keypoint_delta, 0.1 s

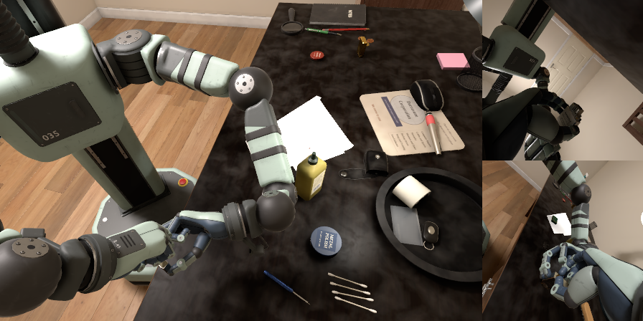R -178 443 151, 0 100 -1, 73 0 68, 0, tips 15 32 91, 16 47 92, 5 36 63, -9 34 55. L -169 463 152, -63 -1 -78, 78 0 -63, 31, tips 13 -18 104, 19 -61 105, 5 -61 106, -9 -36 47. Camera 603, -7 80 60, 100 9 0

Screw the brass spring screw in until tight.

R500501501505500496495500504t500501499i500498499m500500499r500500500 L500500500488499509511499491t502475492i499512497m500514496r500500501
